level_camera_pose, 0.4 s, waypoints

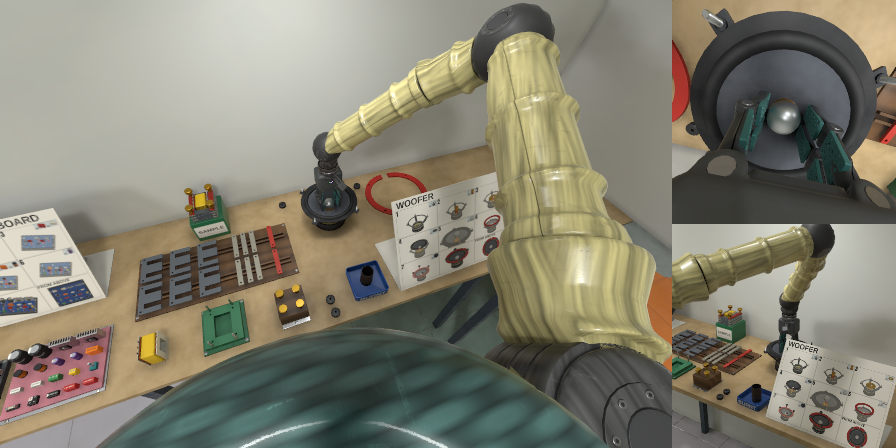R -26 749 688, 0 100 1, -94 0 -35, 47. Base. Head -19 52. Camera 847, 0 79 62, 100 0 0
R494687422500600501406500465047 B500500500 E500500

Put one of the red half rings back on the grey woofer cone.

R495673422500600501406500465047
